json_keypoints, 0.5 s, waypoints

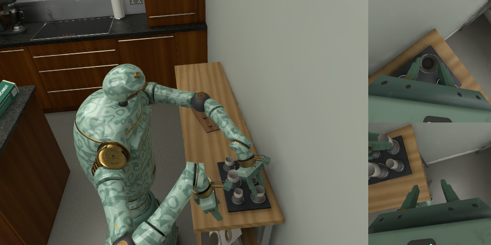R 457 -298 160, 36 6 -93, 15 -99 0, 55. L 624 -128 75, 38 -32 -87, -64 -77 0, 42. Base. Camera 453 -898 1028, -12 78 -62, 99 10 -6
{"right": {"points": [414.0, -305.1, 272.2, 451.4, -260.9, 160.6, 462.9, -335.4, 160.3]}, "left": {"points": [578.3, -89.2, 178.8, 603.8, -151.3, 74.6, 643.5, -103.8, 74.4]}, "base": [0.0, 0.0, 0.000]}

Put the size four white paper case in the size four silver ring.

{"right": {"points": [414.3, -305.1, 273.0, 451.7, -260.9, 161.3, 463.2, -335.4, 161.1]}, "left": {"points": [578.7, -88.5, 182.9, 599.6, -155.9, 78.8, 647.5, -98.4, 78.2]}, "base": [0.2, -0.3, 0.000]}
